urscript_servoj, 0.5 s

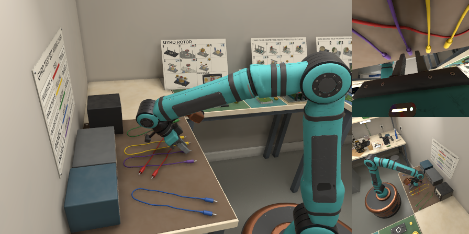R joints 17 10 107 -18 98 155, 552 -221 26, -63 -13 -77, 20 -98 0, 26. Base. Camera 638 604 663, -4 -86 -51, -100 3 4
servoj([0.2951, 0.1775, 1.8757, -0.3142, 1.7072, 2.7016])
rq_move(195)
set_base([0.000, 0.000, 0.0000])

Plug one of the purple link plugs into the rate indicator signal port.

servoj([0.2944, 0.1828, 1.8853, -0.3135, 1.6913, 2.7067])
set_base([0.000, 0.000, 0.0001])
